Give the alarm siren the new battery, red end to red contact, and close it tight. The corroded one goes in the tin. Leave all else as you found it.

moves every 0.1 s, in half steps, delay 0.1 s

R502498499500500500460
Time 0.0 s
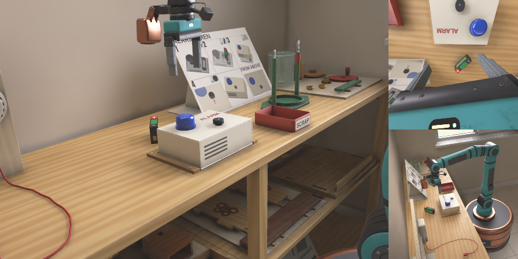C519 R493542481500600500449500414110

R505502493500516500460
R512508486500540500460
R522514473500576500460
R530522461500610500476
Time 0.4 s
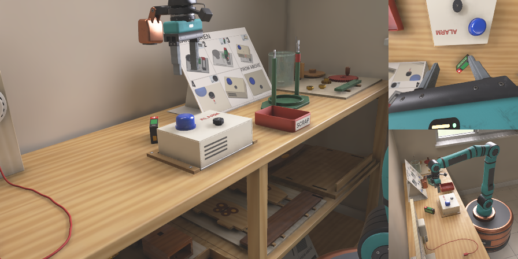C519 R494544479500600500437500423047

R537526453500634500500
R539530449500644500500
R539530449500648500500
R539530449500650500500
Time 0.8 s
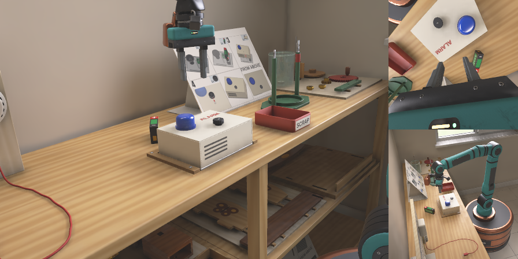C519 R499548472500600500402500481044

R539530449500650500500
R540530448500650500500
R539530449500650500500
R540532448500652500500
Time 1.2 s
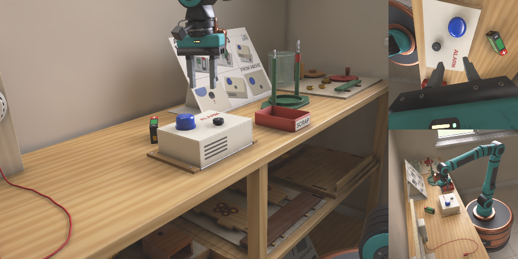C519 R505553465499600500417499555044

R540532448499652498500
R537528453499638498500
R530524461499616498500
R520516474500580500500
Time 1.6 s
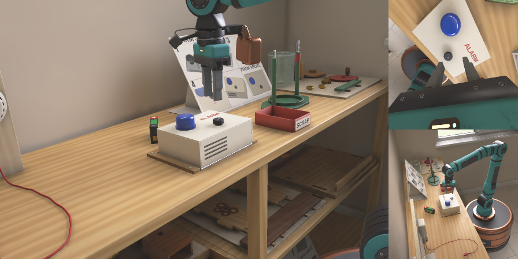C519 R511557458500600500475500597044

R513508485
hold
hold
hold
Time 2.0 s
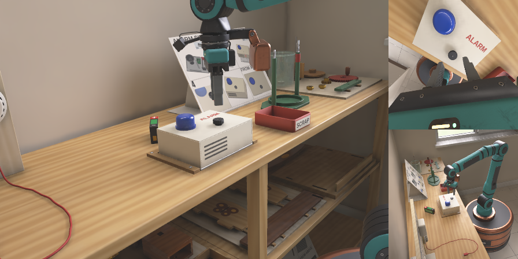C519 R512559456500600500495500600044

hold
R500516497
R500538497499500498500
R500560497
R502570496
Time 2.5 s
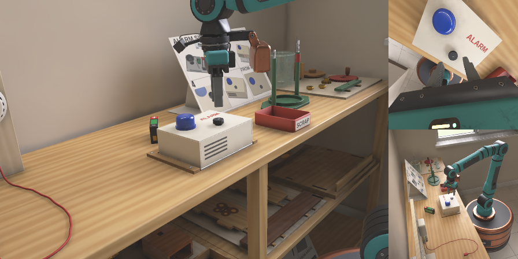C519 R512562456500600500495500600044

R503564498
R503550498
R502532499
R502516499501500502460
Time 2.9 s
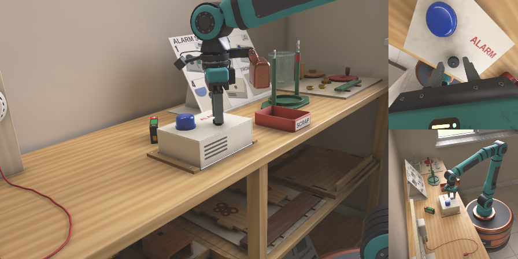C519 R512571456501600500495500600044

R502506499501500502460
R502500499500500500470
hold
R502500499500492500500
R502500499500454500500
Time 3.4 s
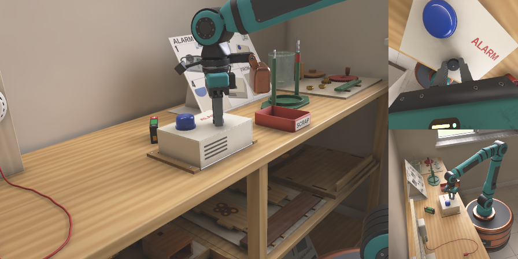C519 R512572456500600500495500600026

R502500499498410501500
R502500499498372501500
R502500499498352501500
R502500499500344500500
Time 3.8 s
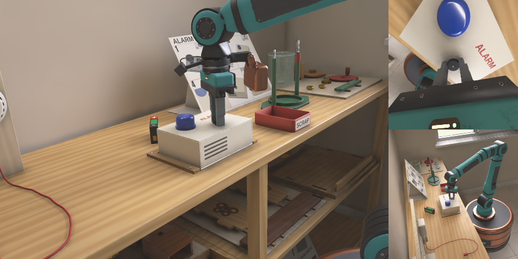C519 R512572456500600500454500589026

R502500499500342500500
R502500499500342500500
R502500499500342500500
R500500500500342500500
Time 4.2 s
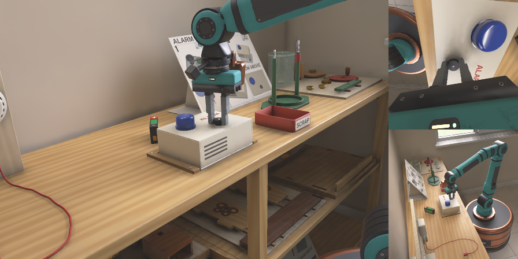C519 R512572455500600500404500529026

R500500500498340501500
R500500500498340501500
R500500500498340501500
R500500500498342501500
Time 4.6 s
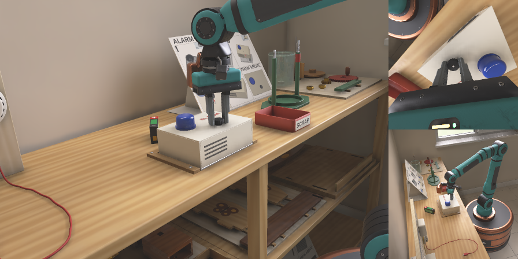C519 R512572455501600500413501450026

R500500500500342503500
R500500500498340501500
R499500498498340501500
R499500498498340501500
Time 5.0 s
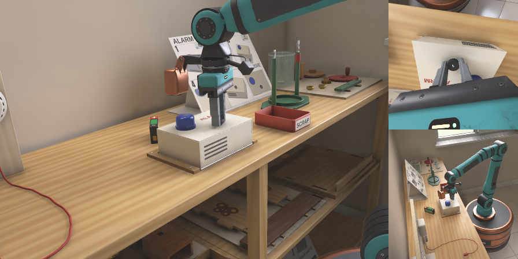C519 R512572456501600500477501403026

R499500498498342501500
R499500498498342501500
R499500498497342500500
R500500497497340500500
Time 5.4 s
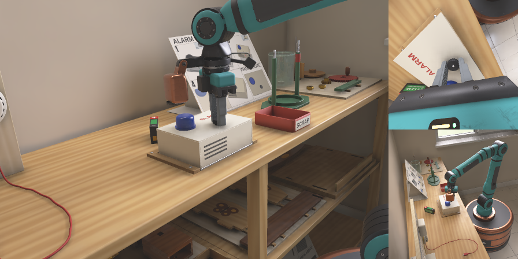C519 R512572456500600501555500416026

R500500497497340500500
R500500497497340500500
R500500497497342500500
R500500497499352498500
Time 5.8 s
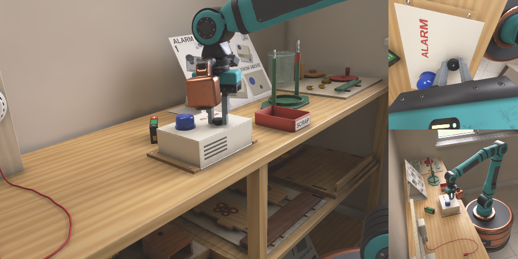C519 R512572456500600500598500483026

R500500497499370498500
R502500496499404498500
R503500498499442498514
hold
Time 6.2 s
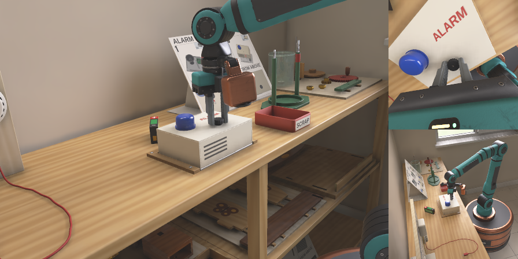C519 R512572456500600500589500545026

hold
R502498499
hold
hold
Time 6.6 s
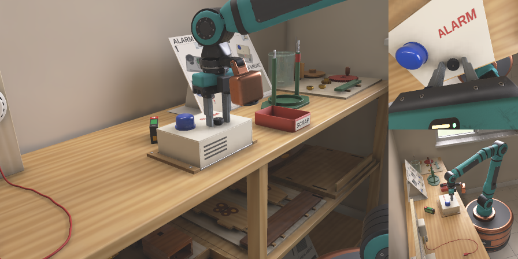C519 R512572455501600500586500552040

hold
hold
R502496499
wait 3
R503498500501546502500
R503498500501590502500
R503498500500632500500
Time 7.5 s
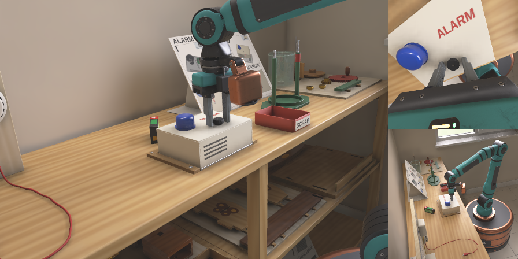C519 R512572456500600500592500538040

R502498499500648500500
R502498499500656500500
R502498499500658500500
R502498499500658500500
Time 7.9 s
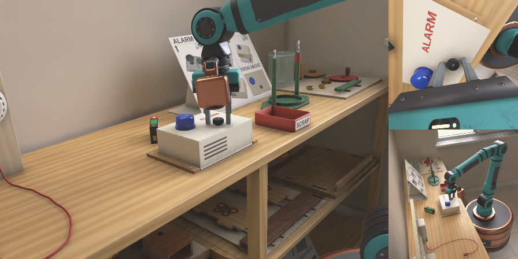C519 R512572456500600500593499463040

R502498499500658500500
R502498499501658502500
R502498499501658502500
R502498499501658502500
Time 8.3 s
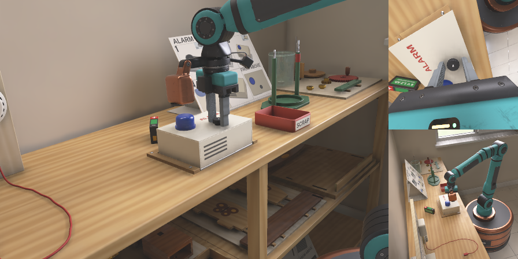C519 R512572456500600499546499411040

R502498499500658500500
R502498499500658500500
R502498499500658500500
R502498499500658500500
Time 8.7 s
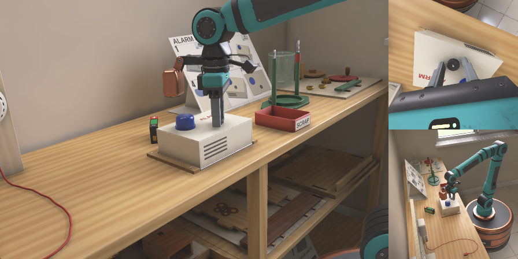C519 R512572456500600499457499409040

R503498500502658499500
R503498500502658499500
R502498499502658499500
R502498499500658500500
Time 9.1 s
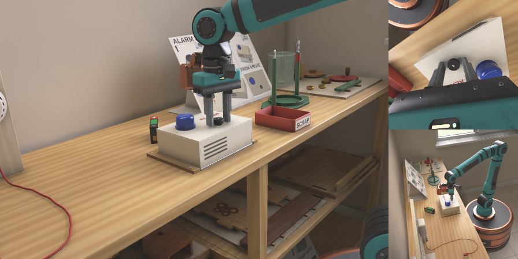C519 R512572456500600500405500469040

R502498499500658500500
R502498499500658500500
R502498499500658500500
R502498499500658500500
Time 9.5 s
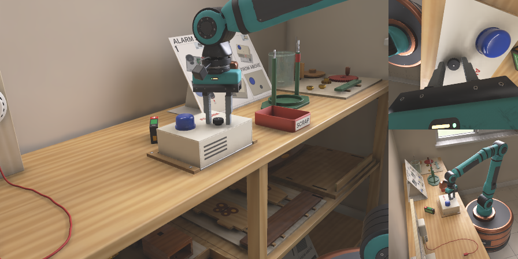C519 R512572456500600500412500548040

R502498499500658500500
R502498499500646500500
R500498500499630498500
R500498500499594498500
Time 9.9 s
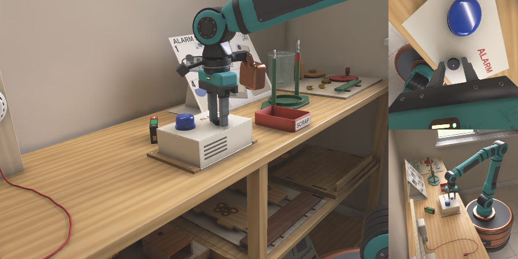C519 R512572456500600500470499595040

R500498500499556498460
R502498499500526500500
hold
hold
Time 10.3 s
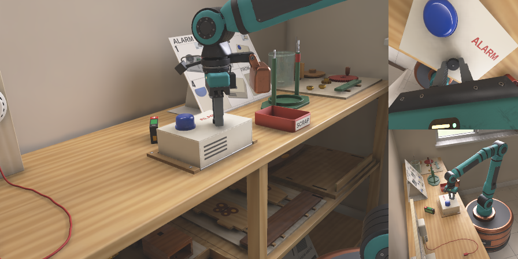C519 R512572456500600500494500600026

R502498499500498500500
R502498499500464500500
R502498499500418500500
R502498499500378500500
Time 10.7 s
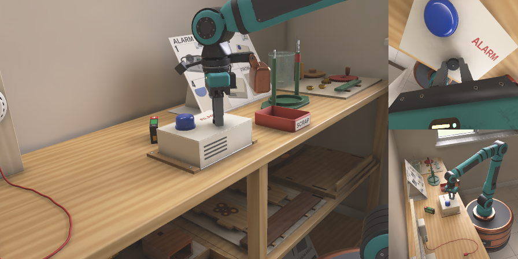C519 R512572456500600500482500598026

R502498499500356500500
R502498499500346500500
R502498499500344500500
R503498498500342500500
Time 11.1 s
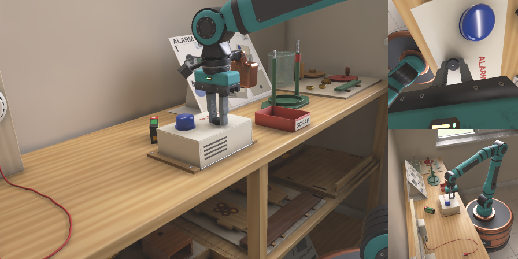C519 R512572456500600500419500559026

R503498498500342500500
R503498498500342500500
R503498498500342500500
R503498498500342500500
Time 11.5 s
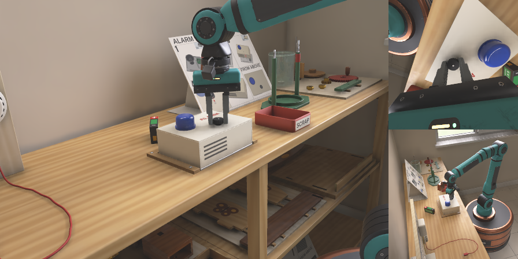C519 R512572456500600500402500482026

R503498498500342500500
R503498498500342500500
R503498498500342500500
R504498499500342500500
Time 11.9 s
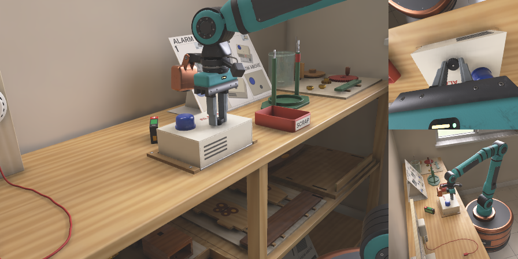C519 R512572456500600500445500416026

R504498499500342500500
R504498499500342500500
R504498499500342500500
R504498499500342500500
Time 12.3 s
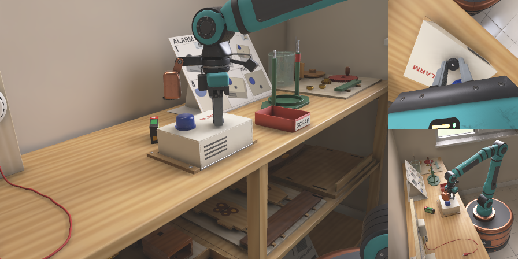C519 R512572456500600500523500403026

R503498500500342500500
R503498500500340500500
R503498500500340500500
R503498500500340500500
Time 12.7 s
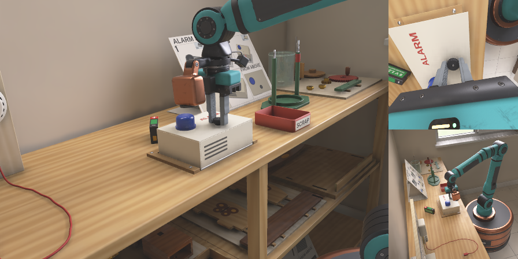C519 R512572455500600500581500442026

R503498500500342500500
R503498500501352502500
R503498500501366502500
R503498500501398502500
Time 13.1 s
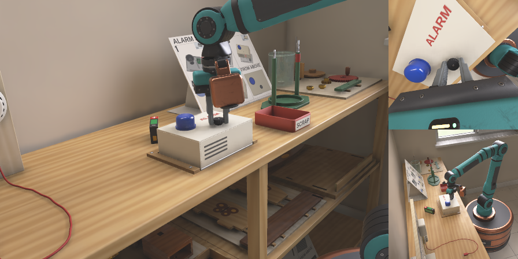C519 R512572455500600500597500526026

R503498500501436502514
hold
hold
R500498500500496500500
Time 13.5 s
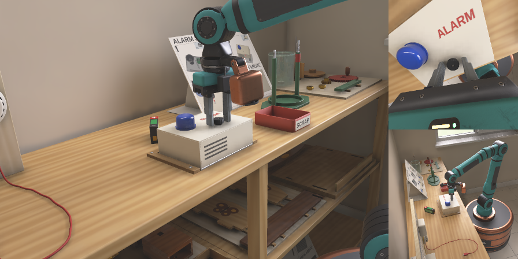C519 R512572456499600500586500551040

hold
hold
R502498499
hold
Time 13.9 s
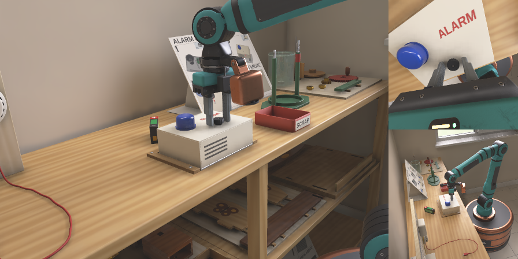C519 R512572456500600500585500552040

hold
R502498499500546500500
R502498499500592500500
R502498499500632500500
R502498499500648500500
R502498499500654500500
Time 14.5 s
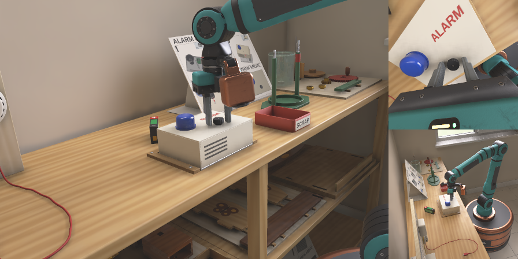C519 R512572456500600500599500512040

R502498499500658500500
R502498499500658500500
R502498499500658500500
R502498499501658502500
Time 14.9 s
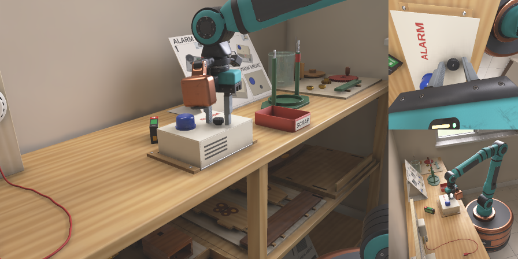C519 R512572456500600500577500437040

R502498499501658502500
R502498499501658502500
R502498499501658502500
R502498499500658500500
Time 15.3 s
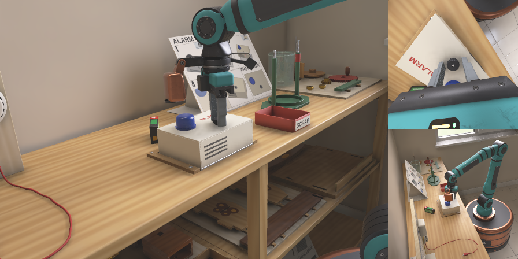C519 R512572456500600500507500400040

R502498499500658500500
R502498499500658500500
R500498500500658500500
R500498500500658500500
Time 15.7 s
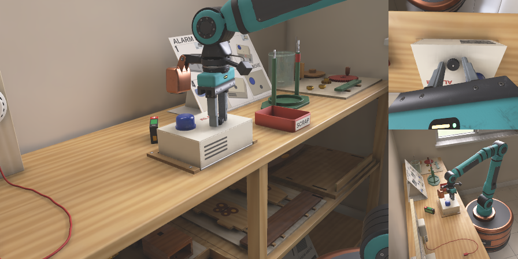C519 R512572456500600500433500426040

R502498499500658500500
R502498499500658500500
R502498499502658499500
R502498499502658499500
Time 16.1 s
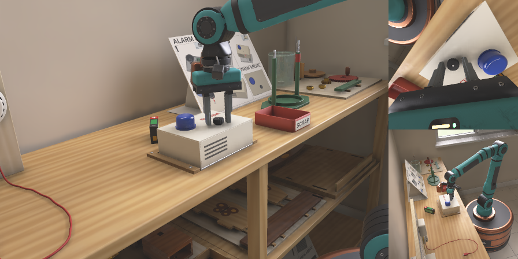C519 R512572456499600500400499498040

R502500499502658499500
R502500499500658500500
R502498499500658500500
R502498499500648500500
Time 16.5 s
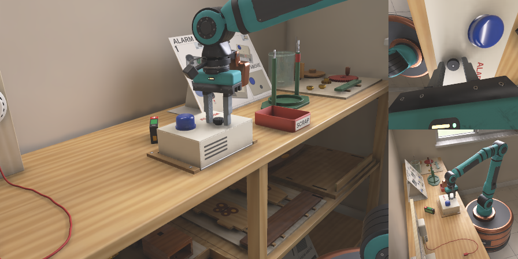C519 R512572455500600500430500572040

R502498499500632500500
R502498499500594500500
R500498500500556500460
hold
